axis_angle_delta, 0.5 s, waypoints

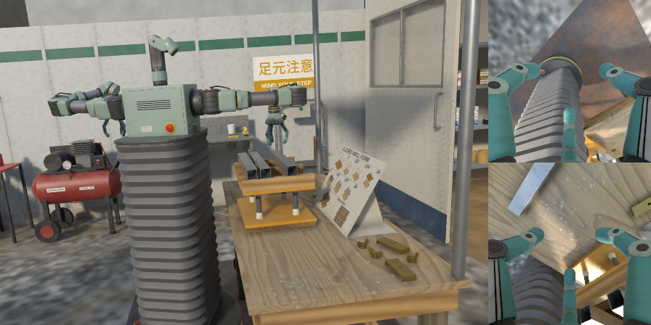R 416 -431 229, 0 0 -100, -87 -50 0, 74, tips 0 -45 146, 39 22 147, -39 23 146. L 350 423 314, 0 0 -100, 100 6 0, 84, tips 0 50 147, 43 -25 147, -43 -25 147. Base. Camera -1502 -667 537, 96 21 -21, 20 -98 -7

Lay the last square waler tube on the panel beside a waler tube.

right position: 12.1 -1.4 -17.6; rotation: 0.00 0.00 -1.00 13.2; gripper: 7.4; thumb: 0.0 0.0 0.0; index: 0.0 0.0 0.0; middle: 0.0 0.0 0.0
left position: 0.0 0.0 0.0; gripper: 8.4; thumb: 0.0 0.0 0.0; index: 0.0 0.0 0.0; middle: -0.1 0.0 0.0
base: 0.0 0.0 0.0
